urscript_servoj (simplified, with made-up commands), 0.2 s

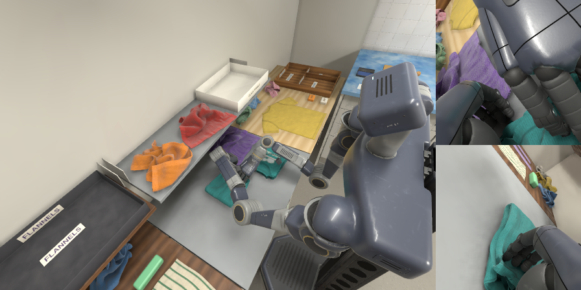R joints 1 13 0 93 45 -86 -83, 459 -71 21, 25 14 -96, 10 98 17, 47, tips 14 16 124, 21 78 125, 4 78 125, -12 78 122, -28 79 109. L joints -10 55 -38 41 56 -70 -70, 568 -92 18, 15 7 -99, 10 99 9, 42, tips 15 -18 124, 21 -75 125, 4 -76 125, -12 -76 122, -28 -78 109. Torso joints 580. Base. Camera 151 534 978, 43 -56 -71, -84 -54 -8
right: servoj([0.0107, 0.2207, 0.0019, 1.6244, 0.7880, -1.5097, -1.4496])
right: rq_move(130)
right: set_thumb([0.014, 0.016, 0.124])
right: set_index([0.021, 0.078, 0.125])
right: set_middle([0.004, 0.078, 0.125])
right: set_ring([-0.012, 0.078, 0.122])
right: set_little([-0.028, 0.079, 0.109])
left: servoj([-0.1773, 0.9686, -0.6569, 0.7194, 0.9826, -1.2131, -1.2193])
left: rq_move(143)
left: set_thumb([0.015, -0.018, 0.124])
left: set_index([0.021, -0.075, 0.125])
left: set_middle([0.004, -0.076, 0.125])
left: set_ring([-0.012, -0.076, 0.122])
left: set_little([-0.028, -0.078, 0.109])
set_torso([0.580])
set_base([0.000, 0.000, 0.0000])

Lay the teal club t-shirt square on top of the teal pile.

right: servoj([0.0145, 0.2168, 0.0075, 1.6010, 0.8095, -1.4967, -1.4688])
right: rq_move(146)
right: set_thumb([0.015, 0.022, 0.124])
right: set_index([0.021, 0.076, 0.125])
right: set_middle([0.004, 0.077, 0.125])
right: set_ring([-0.012, 0.072, 0.122])
right: set_little([-0.028, 0.074, 0.109])
left: servoj([-0.1817, 0.9739, -0.6570, 0.7023, 0.9833, -1.2147, -1.2233])
left: rq_move(174)
left: set_thumb([0.016, -0.028, 0.123])
left: set_index([0.021, -0.070, 0.124])
left: set_middle([0.004, -0.073, 0.124])
left: set_ring([-0.012, -0.070, 0.122])
left: set_little([-0.028, -0.072, 0.109])
set_base([0.000, 0.000, -0.0003])
